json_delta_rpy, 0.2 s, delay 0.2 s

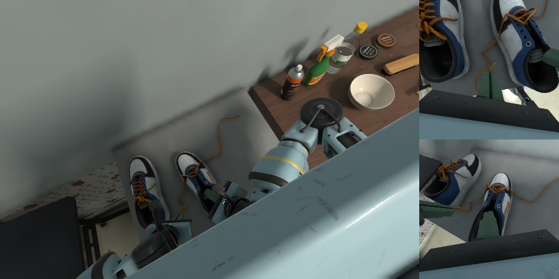R 388 -8 116, 64 28 -72, 40 -92 0, 0. L 387 112 94, 27 -19 -95, -54 -84 1, 3. Base. Camera 307 -37 744, 33 -11 -94, -59 -80 -11

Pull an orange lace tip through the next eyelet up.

{"left": {"position": {"x": 10.3, "y": -3.7, "z": 5.2}, "rotation": {"roll": -0.6, "pitch": -0.1, "yaw": -7.9}, "grip": 0.06}}
